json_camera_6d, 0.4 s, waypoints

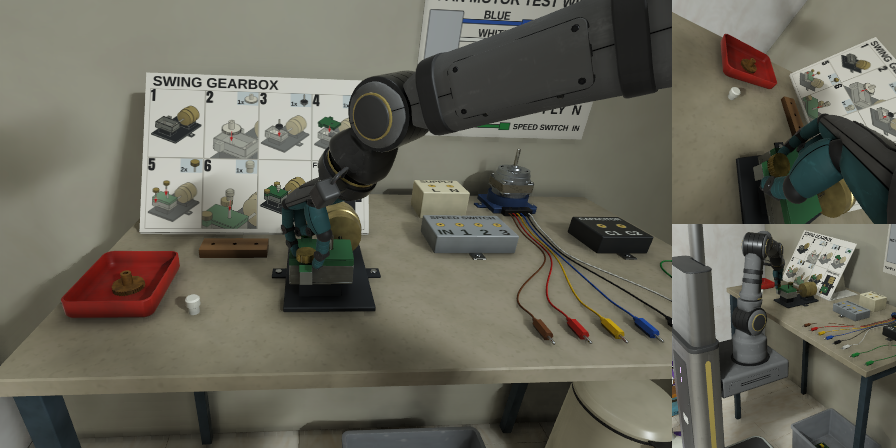R -37 39 486, -2 91 42, -71 -31 63, 17, tips 13 19 104, 13 60 105, 6 37 53. Base. Camera 1179, 4 -90 -42
{"arm": {"position": [-0.037, 0.039, 0.486], "rotation": [-0.702, 0.283, -0.654, -0.712, -0.309, 0.630], "gripper": 0.017, "thumb": [0.013, 0.019, 0.104], "index": [0.013, 0.060, 0.105], "middle": [0.006, 0.037, 0.053]}, "base": [0.000, 0.000, 0.000]}

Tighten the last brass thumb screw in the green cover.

{"arm": {"position": [-0.039, 0.037, 0.486], "rotation": [0.079, 0.425, -0.902, -0.996, 0.001, -0.087], "gripper": 0.016, "thumb": [0.013, 0.019, 0.104], "index": [0.013, 0.060, 0.105], "middle": [0.006, 0.036, 0.057]}, "base": [0.000, 0.000, 0.000]}
